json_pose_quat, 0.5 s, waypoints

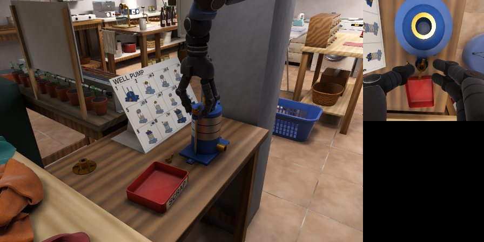R 437 -730 202, 0 0 -100, -63 78 0, 33, tips 0 -29 177, 15 27 178, -15 27 178. Base. Camera 682 -1 554, -23 -86 -46, -97 26 -1
{"arm": {"position": [0.437, -0.730, 0.202], "rotation": [0.001, 0.335, -0.942, 0.000], "gripper": 0.033, "thumb": [0.000, -0.029, 0.177], "index": [0.015, 0.027, 0.178], "middle": [-0.015, 0.027, 0.178]}, "base": [0.000, 0.000, 0.000]}

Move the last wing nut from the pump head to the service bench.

{"arm": {"position": [0.437, -0.740, 0.199], "rotation": [-0.002, 0.335, -0.942, 0.001], "gripper": 0.026, "thumb": [0.000, -0.025, 0.176], "index": [0.015, 0.023, 0.178], "middle": [-0.015, 0.024, 0.178]}}
